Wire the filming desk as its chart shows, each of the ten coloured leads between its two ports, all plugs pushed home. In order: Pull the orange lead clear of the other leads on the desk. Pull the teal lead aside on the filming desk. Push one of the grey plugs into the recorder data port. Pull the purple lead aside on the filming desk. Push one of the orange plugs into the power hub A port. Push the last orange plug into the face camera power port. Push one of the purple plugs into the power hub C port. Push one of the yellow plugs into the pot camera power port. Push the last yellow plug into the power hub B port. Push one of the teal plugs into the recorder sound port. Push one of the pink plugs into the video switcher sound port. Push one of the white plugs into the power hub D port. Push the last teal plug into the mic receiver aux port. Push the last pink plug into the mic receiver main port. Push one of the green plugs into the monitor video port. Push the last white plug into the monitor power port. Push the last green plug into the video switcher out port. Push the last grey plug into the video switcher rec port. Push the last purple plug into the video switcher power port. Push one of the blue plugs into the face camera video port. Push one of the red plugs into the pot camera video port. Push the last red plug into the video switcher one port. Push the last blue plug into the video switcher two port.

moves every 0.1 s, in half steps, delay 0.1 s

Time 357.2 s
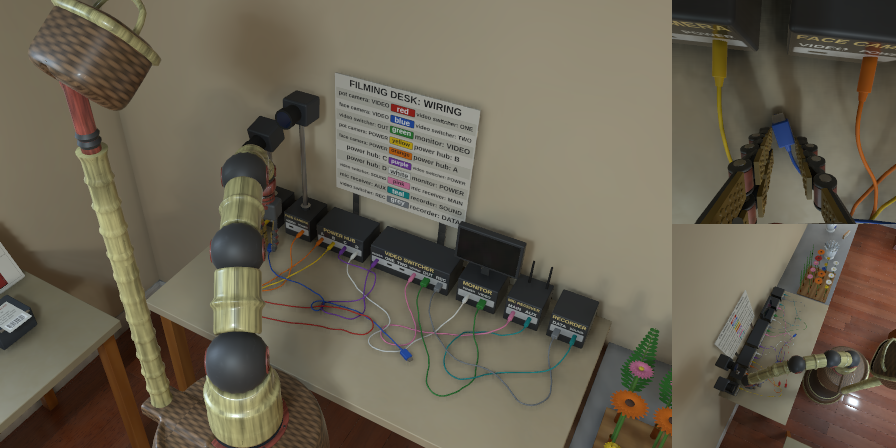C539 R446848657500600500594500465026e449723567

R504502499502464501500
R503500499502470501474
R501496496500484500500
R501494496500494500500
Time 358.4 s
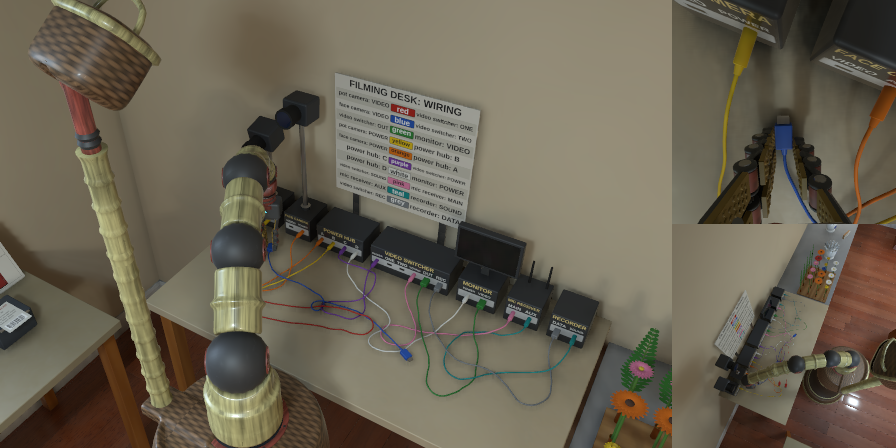C539 R447849657500600500599501486019e449724567

R503452499500504500500
R514442509500516500500
R528452518500530500500
R539474528500544500500
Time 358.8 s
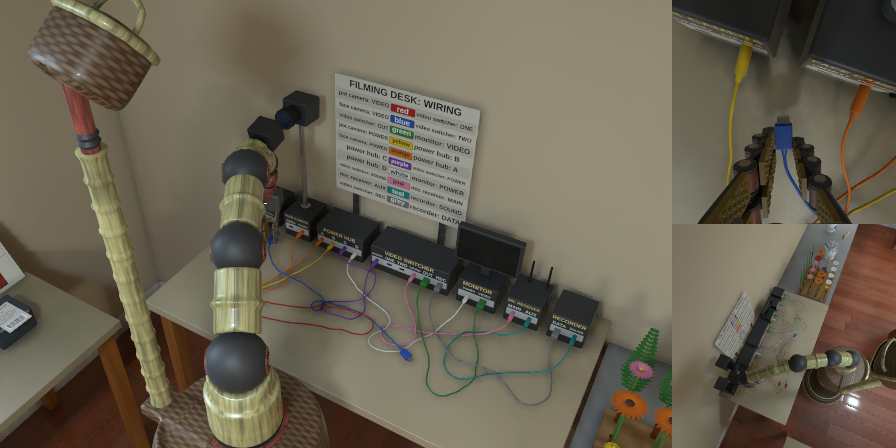C539 R450839659500600501597501474019e451720566

R544496533500550500500
R536508531500536500500
R523508525500518500500
R511504510
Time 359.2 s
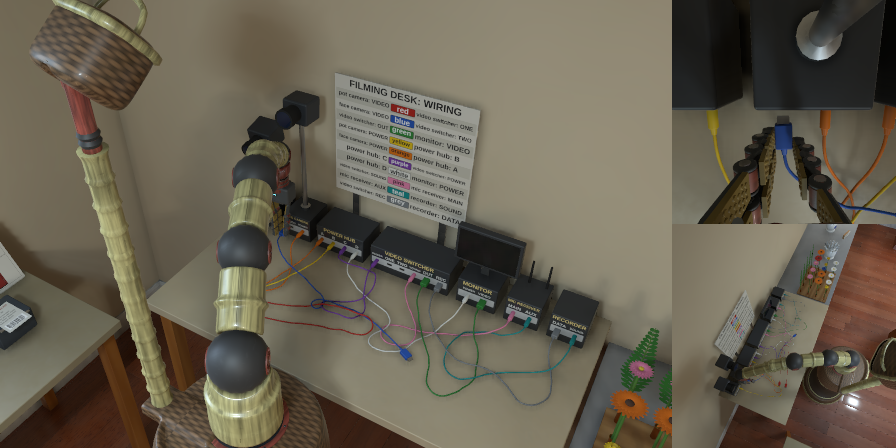C539 R457840666499600500587501450019e454726569

R504498499503502499500
hold
hold
hold
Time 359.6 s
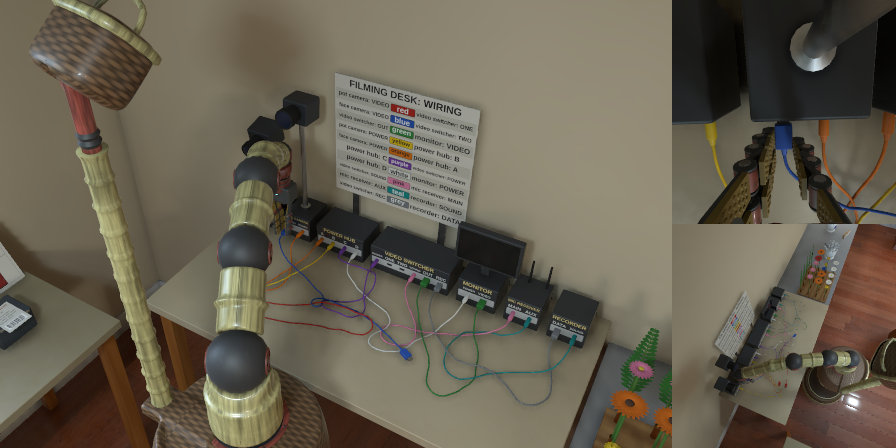C539 R458840667500600501586500449019e455728570

hold
R502496501
R503494503
R504494506
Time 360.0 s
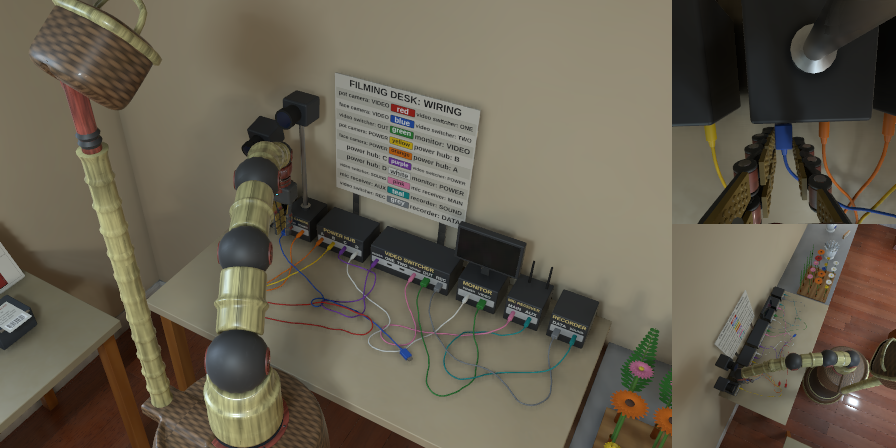C539 R458841667500600500586500449019e455728570

R506496506
R508498507
R510498509
R510498514
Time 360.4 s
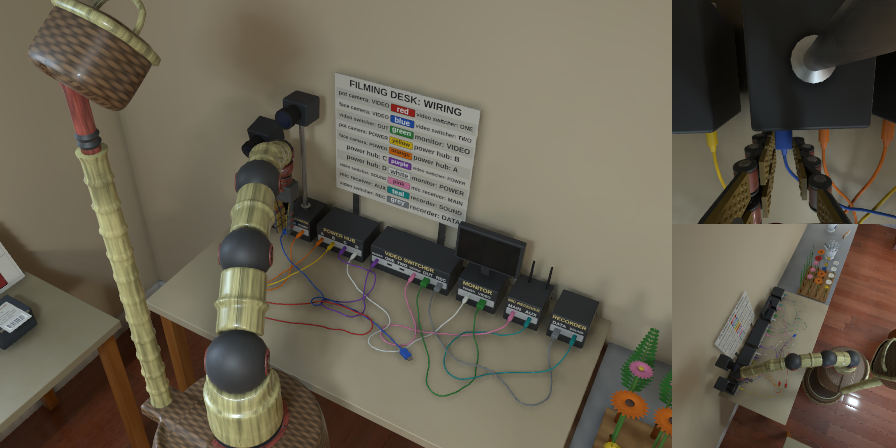C539 R459840669499600499586500449019e456732571

R511498516
hold
hold
R502498501
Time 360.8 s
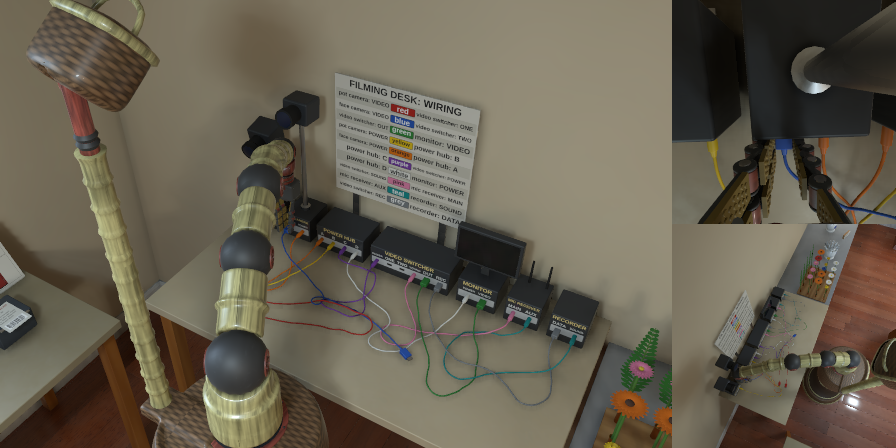C539 R460840670499600499586500449019e456734572

R498496493
R498496493
R498496493
hold
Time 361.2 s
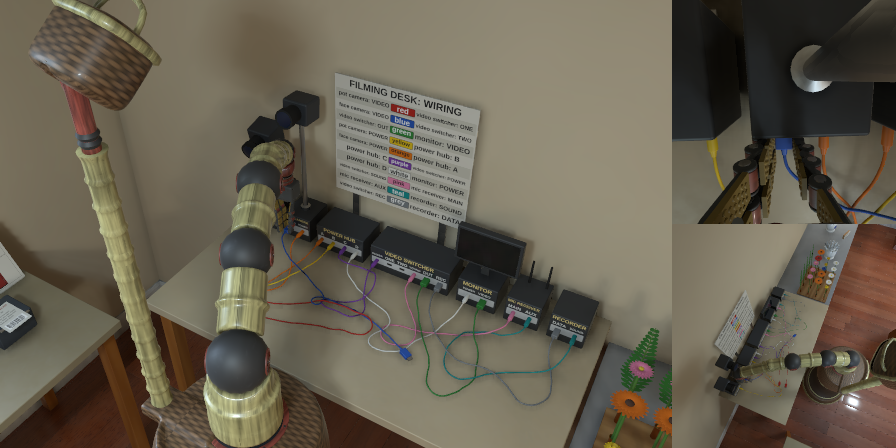C539 R460841670500600500586500449019e456731571

hold
hold
R500496494500500500513
hold
hold
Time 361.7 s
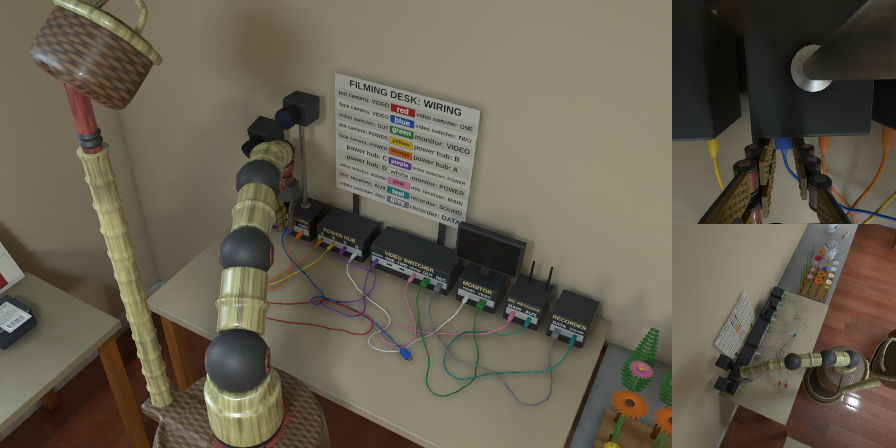C539 R460841670500600501586500449019e456731571

hold
hold
hold
R499494496
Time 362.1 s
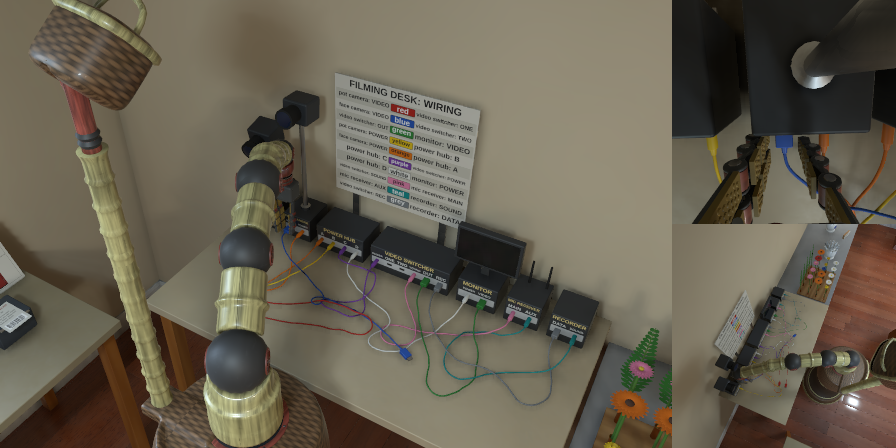C539 R459841669500600500586500449032e456731571

R496478488
R490460478500498500500
R483448456503488499500
R478452432504474499500
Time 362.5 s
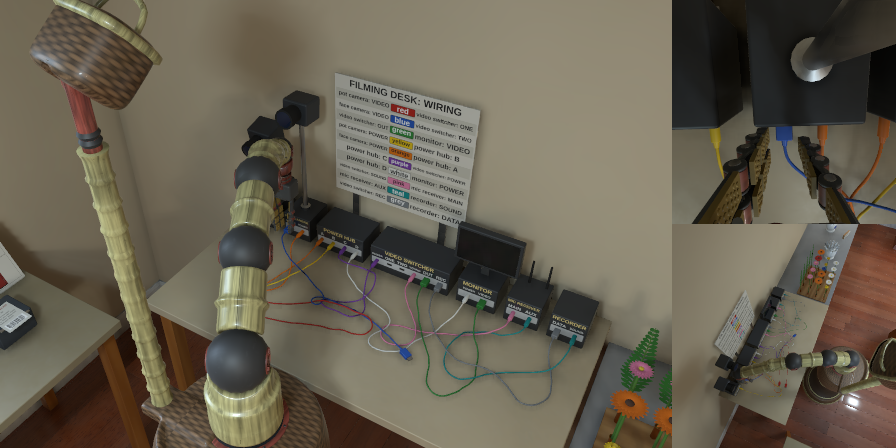C539 R458836667500600501587500450032e454722567

R480464420507458498500
R485476419507444498500
R486484420507438498500
R488484422507438498500
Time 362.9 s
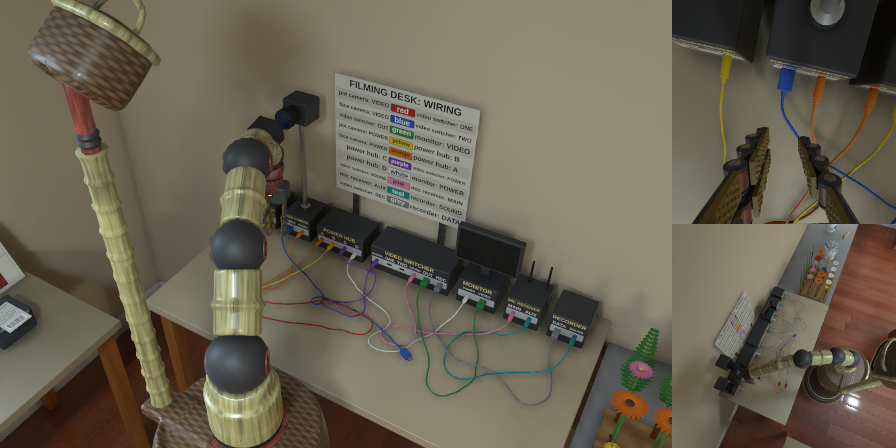C539 R453829650501600507599501483032e452703554

R488484420506440500500
R489484418508440503500
R489484418508438503500
R487484418507438504500
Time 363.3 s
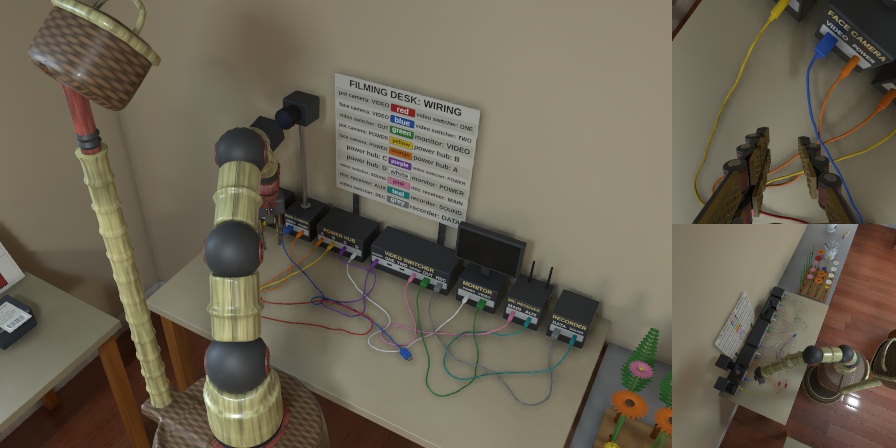C539 R450827633496599513596500530032e452690541

R486484420507438504500
R486484420506438506500
R486482420504438506500
R486486420504438508500
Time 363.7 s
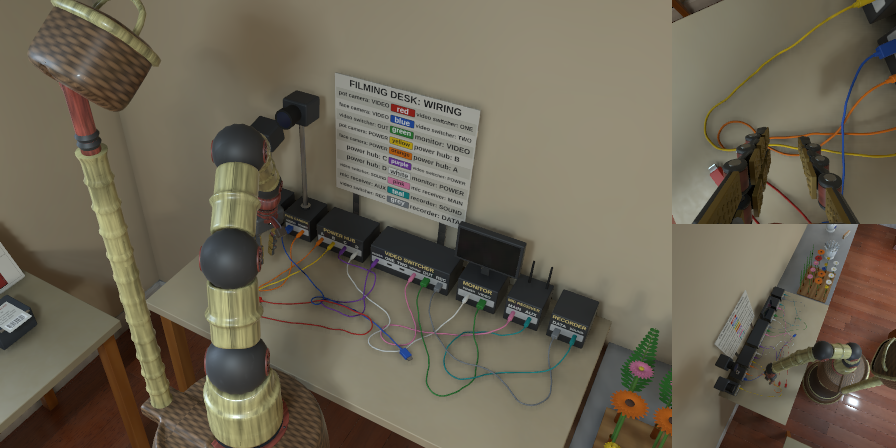C539 R447824615486598515572499570032e454682528

R486494426504442508500
R490506436502452507500
R495518458501470504500
R498526480499486504500
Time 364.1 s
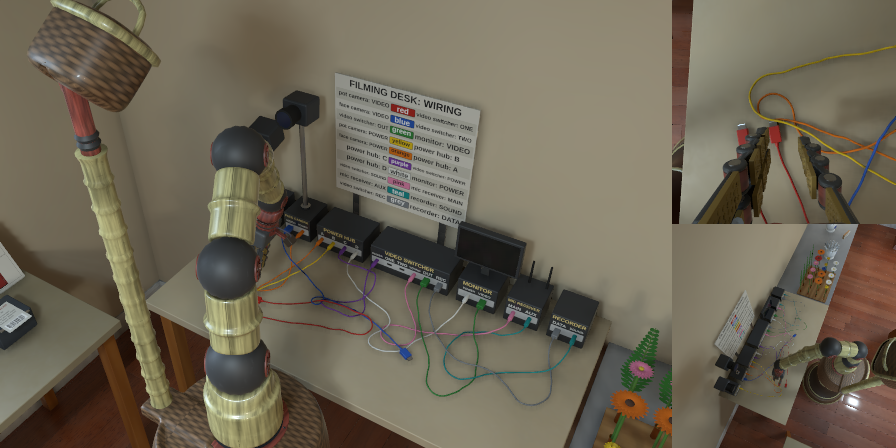C539 R444825601477597511540499592032e456681523

R500516494499494502500
hold
hold
hold
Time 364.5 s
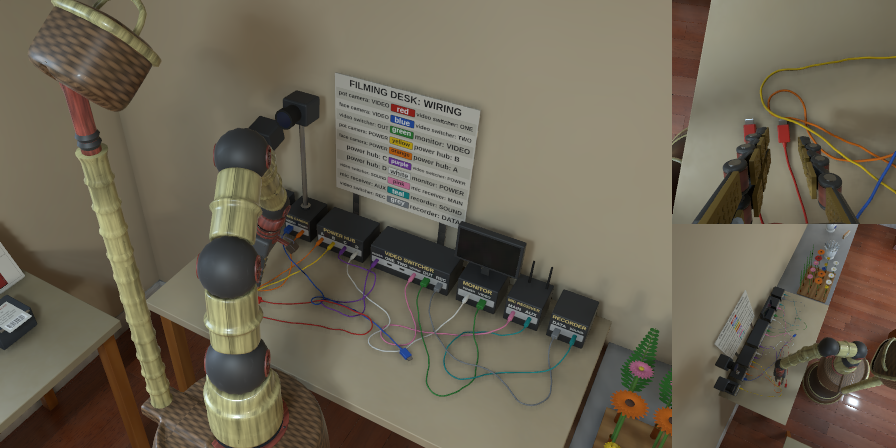C539 R444828600476596510536499593032e456682524

R501516496
R501538498501496503500
R503556499501494504500
R503562497503494505500
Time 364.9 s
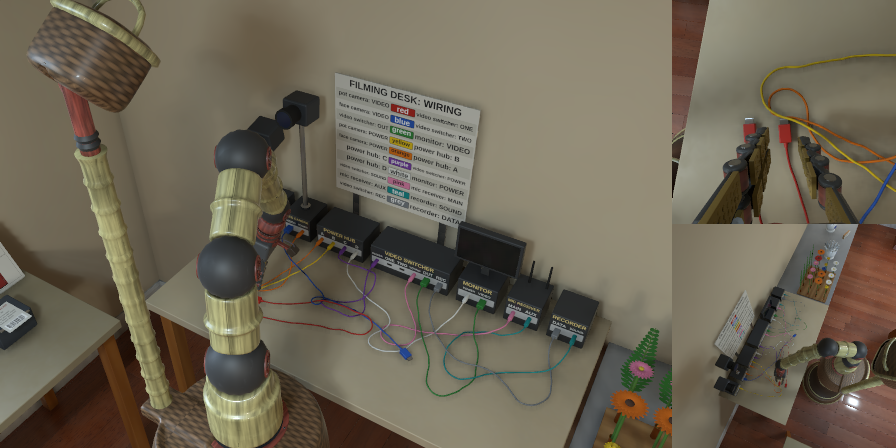C539 R444834600474596510534499594032e457687529

R502558494503496505500
R502548494
R501534496502498501500
R501522498
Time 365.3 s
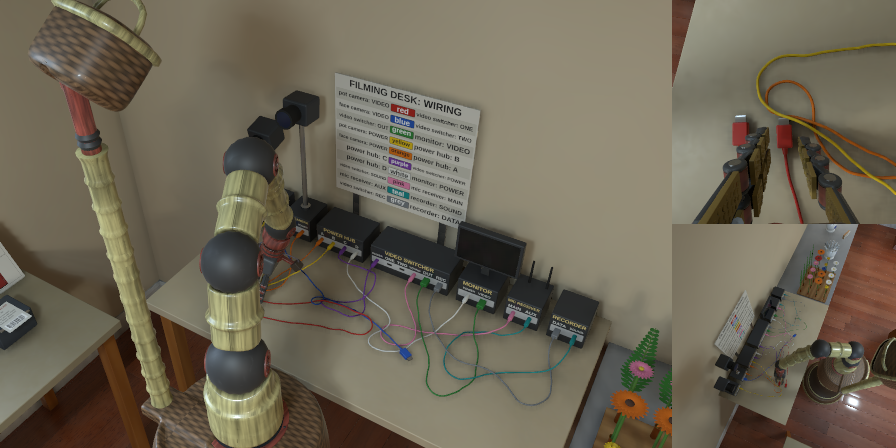C539 R444846600471595510532500595032e458693534

R501508496
R501500496
hold
R501496498500500500468
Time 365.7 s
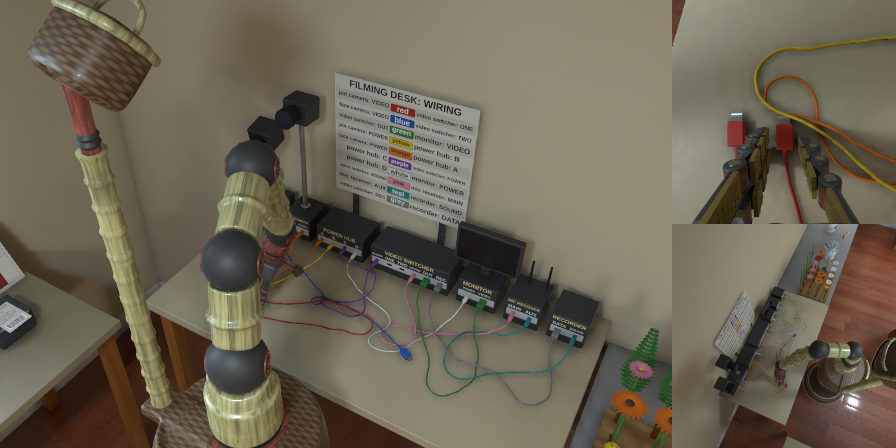C539 R444849600471595510531499595032e459696535

hold
hold
hold
hold
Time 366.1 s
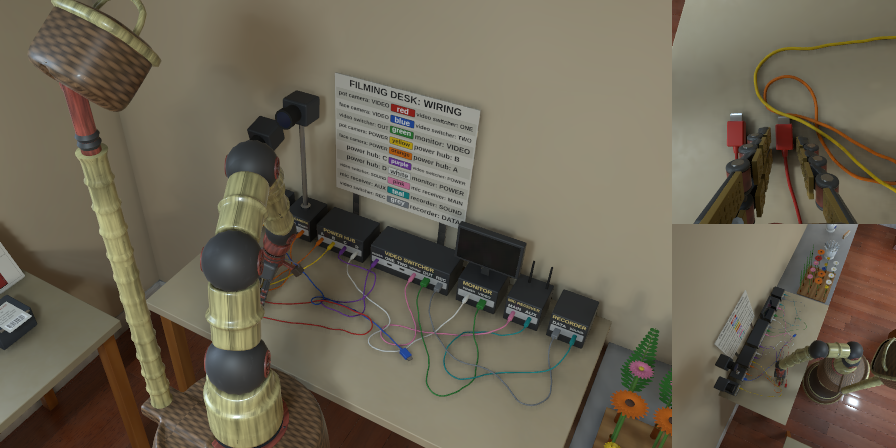C539 R444849600471595510531500595025e459696535

hold
hold
hold
hold
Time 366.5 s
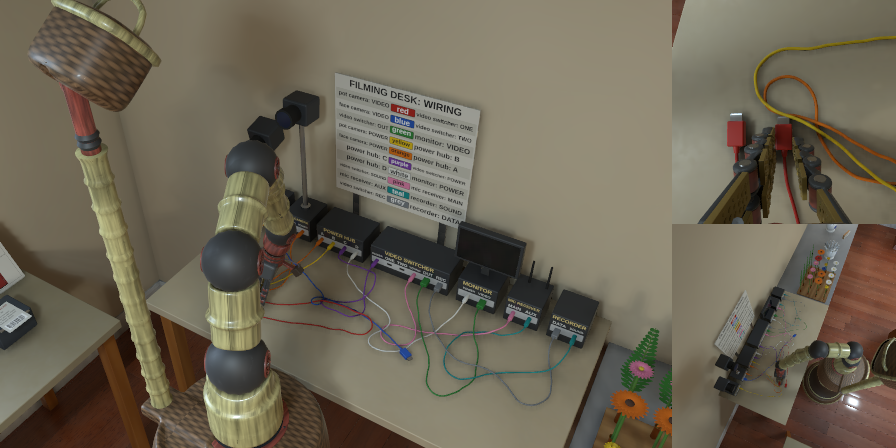C539 R444849600471595510531500595019e459696535

hold
R501474496
R501450498
R499424502500504500500
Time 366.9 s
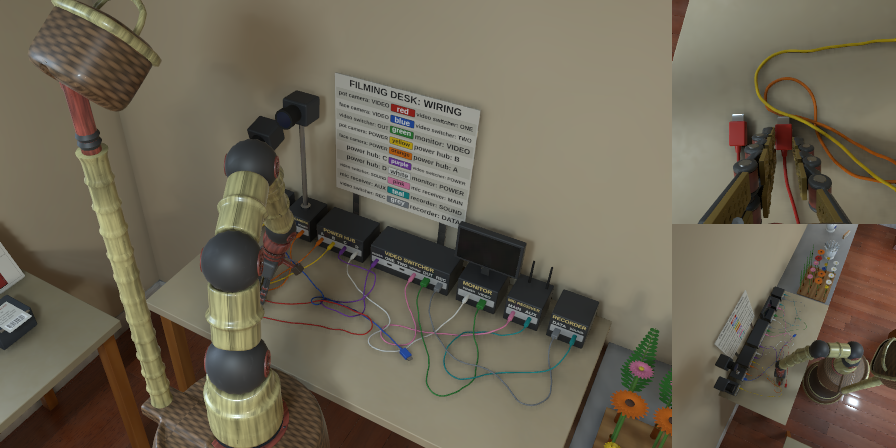C539 R444844600471595510531499595019e458692532

R497412509500510500500
R492418537500526500500
R484436566498542499500
R478464587498554499500
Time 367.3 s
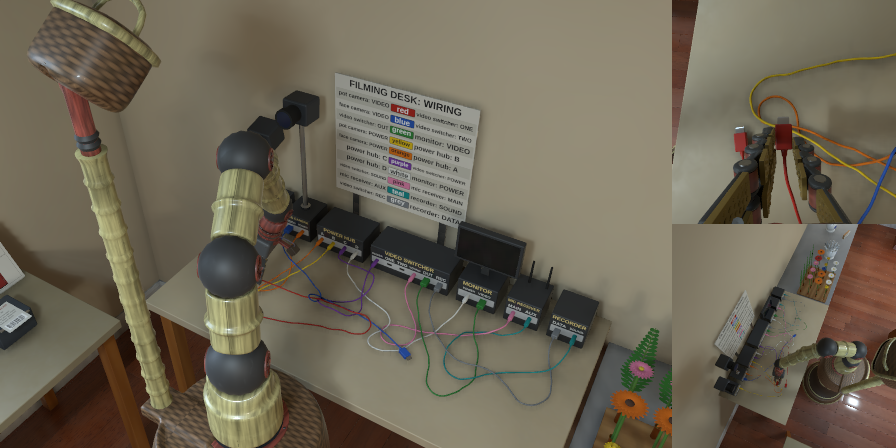C539 R443828608474595515549499587019e456684528

R475486595500562500500
R475498595500566500500
R478496594501566498500
R478498594501566498500
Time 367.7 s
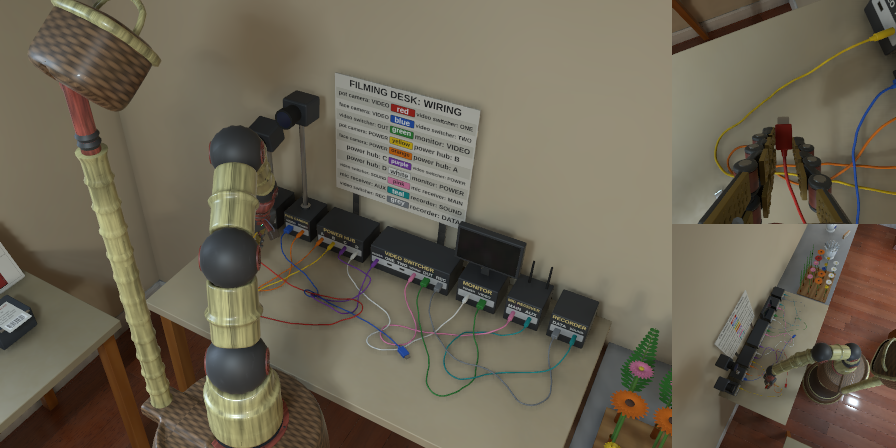C539 R438827627483596522580501560019e452687534

R476500593503566499500
R476504593503564499500
R478508594500564500500
R478512594500566500500
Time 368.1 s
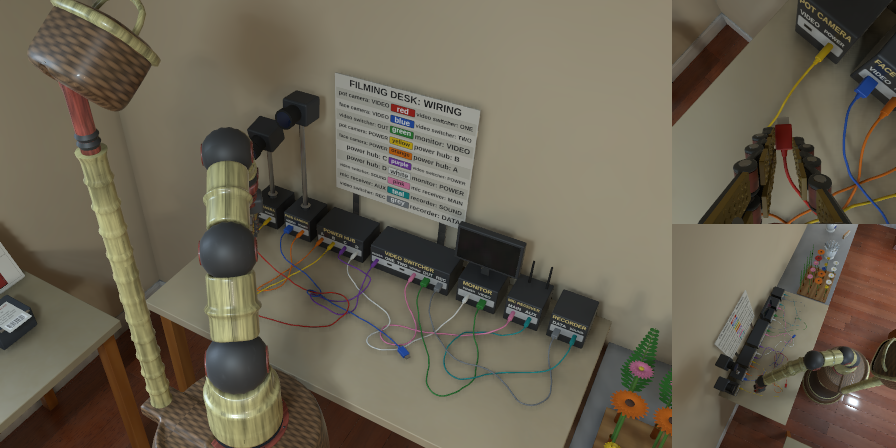C539 R433828648496596527599500515019e445694546

R478514594500566500500
R478516592503564499500
R481520589503560499500
R491528577502546501500
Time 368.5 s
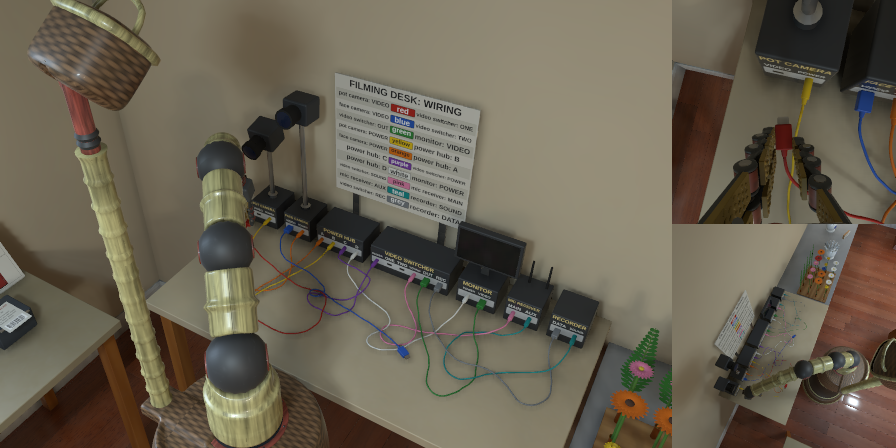C539 R428832672510597523592500462019e436717563

R503534562502530501500
R512530542502516501500
R513522525
R510510509
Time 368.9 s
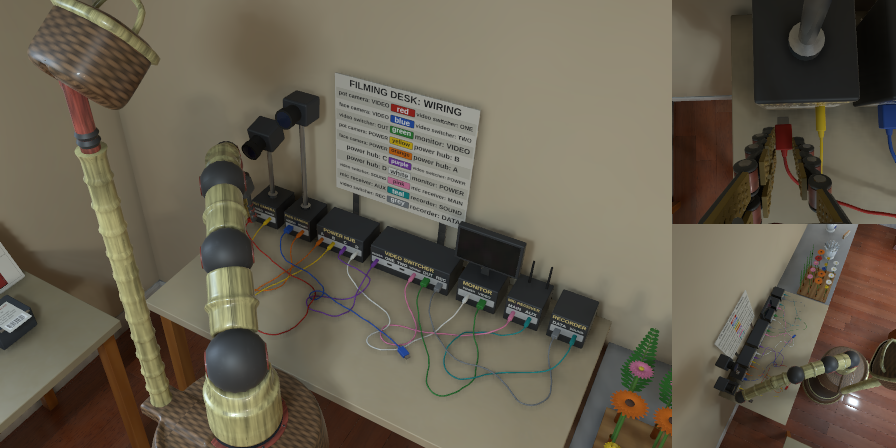C539 R429839682513597521586500448019e435731570

hold
R501494496502500501500
hold
hold
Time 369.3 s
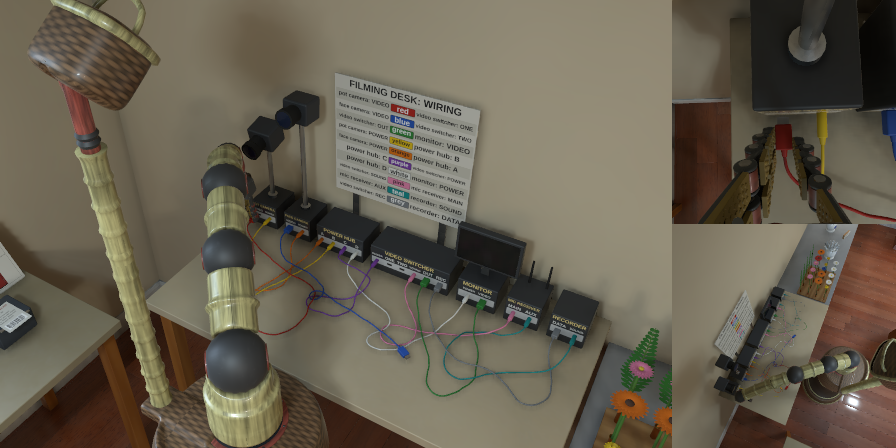C539 R430840683513597522586500449019e436733571

hold
hold
hold
hold
hold
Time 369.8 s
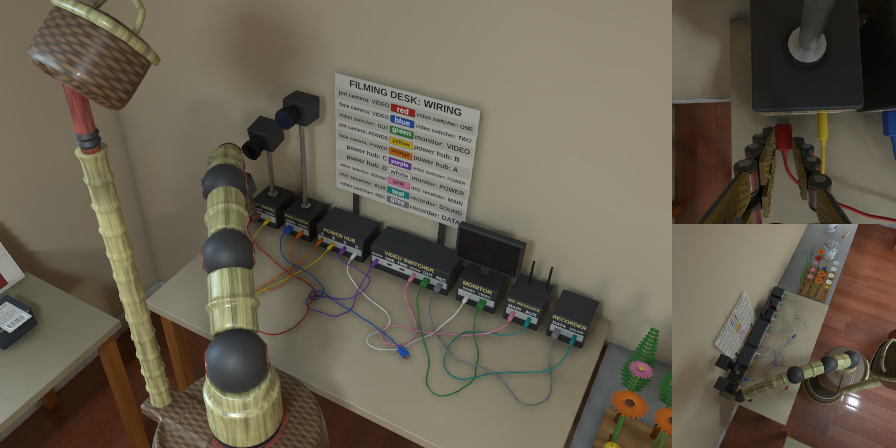C539 R430840683513597522586500449019e436733571

hold
hold
R501494496505500497500
R503494499510502495500
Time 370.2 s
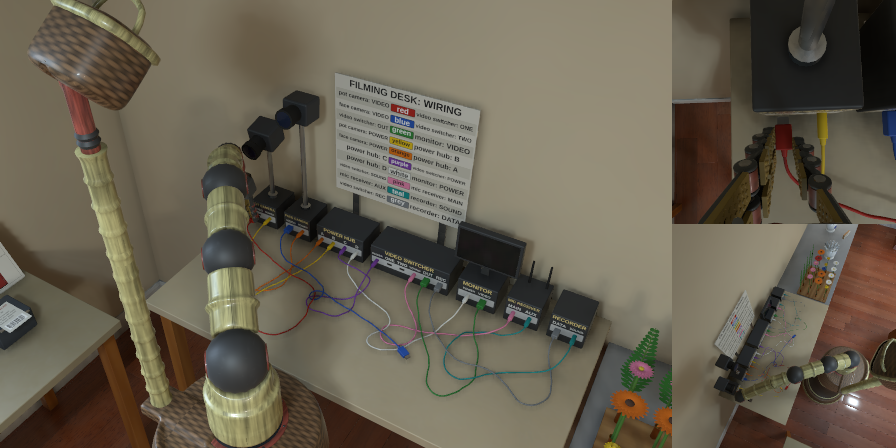C539 R430840684514596523586500449019e436733570

R503492499
R504496501503500499500
R506494508
R509494511
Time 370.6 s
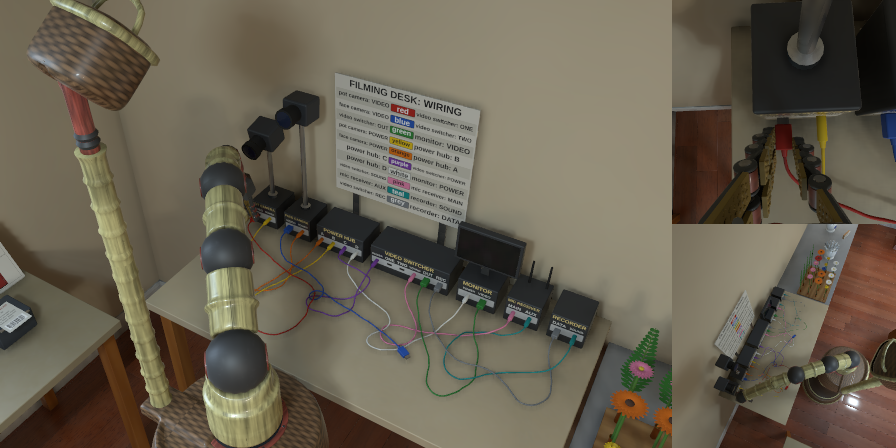C539 R430840684515595526585500448019e435733570

R510496514
R511496516
R512496515
R508496509
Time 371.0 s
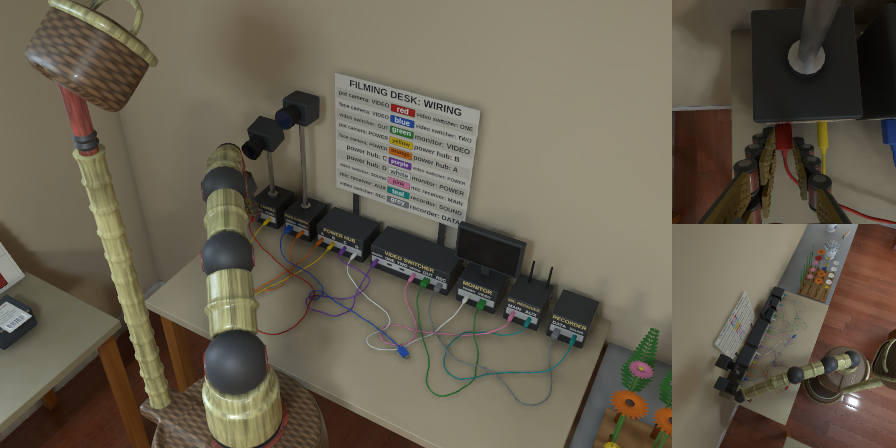C539 R431840686515596525585500448019e436736572

R503496499
R498496493
hold
hold
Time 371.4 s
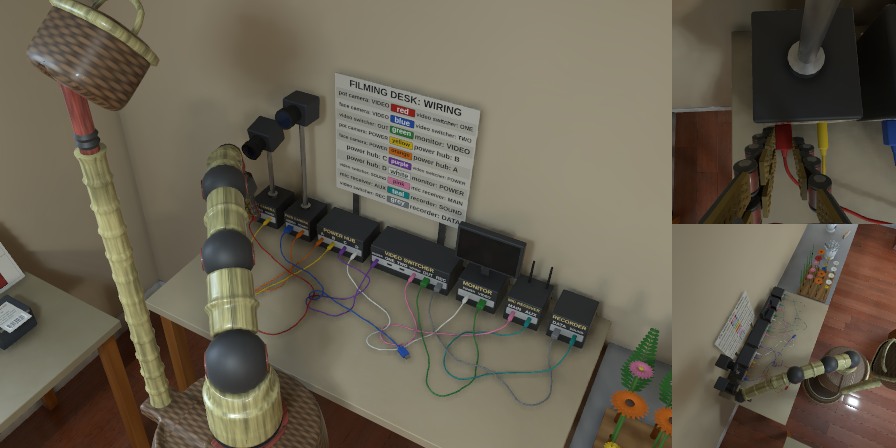C539 R431840686515595526585501448019e436734571

hold
R501496496500500500513
hold
hold
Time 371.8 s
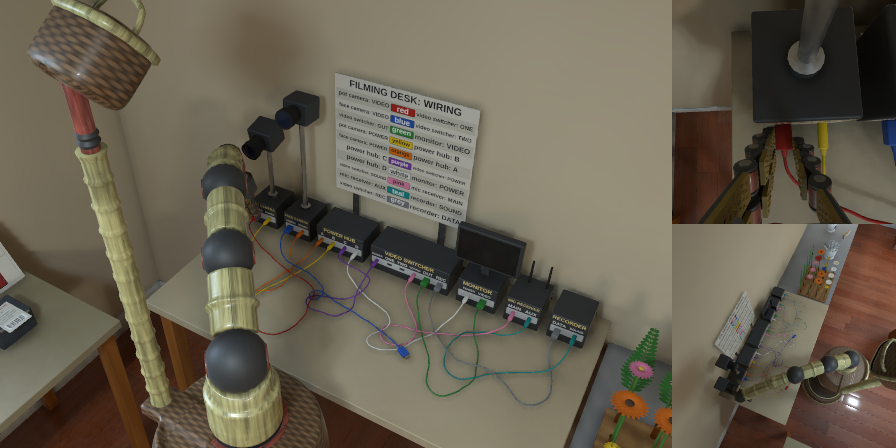C539 R431840686515595526585501448019e436733571

R501496496
hold
R501494496
R502490494
